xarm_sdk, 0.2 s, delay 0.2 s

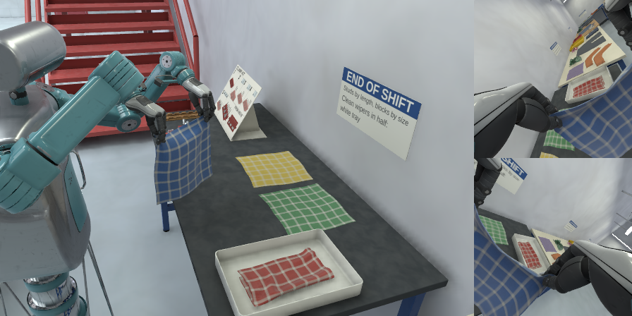R 387 34 338, 14 -21 -97, 56 -79 25, 0, tips 16 38 125, 21 50 125, 4 46 125. L 557 152 338, 15 -21 -96, -55 79 -26, 0, tips 15 -41 125, 20 -52 126, 3 -47 125. Base. Camera 267 -973 834, 30 82 -49, 94 -33 2
right.set_servo_cartesian([387.5, 34.0, 337.8, 165.3, 0.1, 35.2])
right.set_gripper_position(0)
right.move_thumb(15.7, 37.9, 124.9)
right.move_index(20.7, 49.6, 125.3)
right.move_middle(4.2, 46.0, 125.3)
left.set_servo_cartesian([556.6, 151.8, 337.8, -164.7, 0.2, -144.9])
left.set_gripper_position(0)
left.move_thumb(14.5, -40.6, 125.0)
left.move_index(20.4, -52.2, 126.1)
left.move_middle(3.2, -46.6, 125.1)
base.move(0.0, 0.0, 0.0)

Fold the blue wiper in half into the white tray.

right.set_servo_cartesian([387.5, 34.0, 337.9, 165.2, 0.1, 35.2])
right.move_thumb(17.1, 55.6, 118.2)
right.move_index(19.5, 37.1, 120.6)
right.move_middle(4.2, 41.4, 121.8)
left.set_servo_cartesian([556.7, 151.9, 338.1, -164.8, 0.2, -144.9])
left.move_thumb(16.4, -59.8, 117.7)
left.move_index(19.6, -38.1, 120.2)
left.move_middle(4.3, -41.5, 122.2)
